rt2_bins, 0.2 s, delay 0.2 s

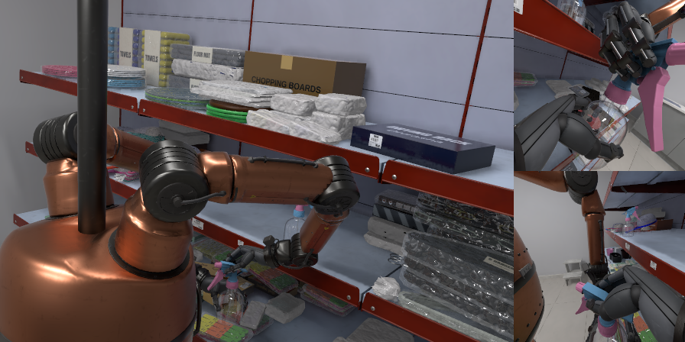R 357 -26 1135, -73 37 -57, 41 91 7, 6, tips 13 29 104, 17 48 105, 3 46 105, -10 45 102. L 370 -45 1027, -43 -85 -30, -89 45 1, 61, tips 12 -2 105, 18 -76 106, 4 -77 105, -10 -77 102. Camera -484 -770 1720, 75 60 -27, 64 -76 10

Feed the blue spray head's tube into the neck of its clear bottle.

0 128 128 128 128 128 128 255 128 119 132 128 132 129 127 132 130 128 129 129 130 128 128 129 130 193 107 128 128 128 128 128 128 128 128 128 128 128 128
